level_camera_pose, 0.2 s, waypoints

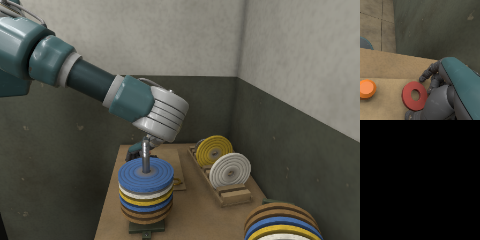R -146 504 766, -3 100 -5, -91 -1 42, 39, tips 15 9 125, 15 84 126, 6 43 74, -10 40 66, -21 40 59. Base. Camera 527, 1 36 93, 100 -4 0
R464626441497600495409499542039t500500500i500500500m500500500r500500500l500500500 B500500500

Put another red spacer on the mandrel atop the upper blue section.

R463627441497600495409500542039
